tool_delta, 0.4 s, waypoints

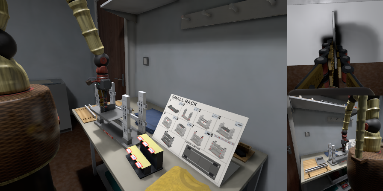R -228 323 799, 0 100 -1, 67 0 -74, 3. Base. Camera 514, 0 29 96, 100 -1 0

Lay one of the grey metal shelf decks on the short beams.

R564500504500501500497 B500500500
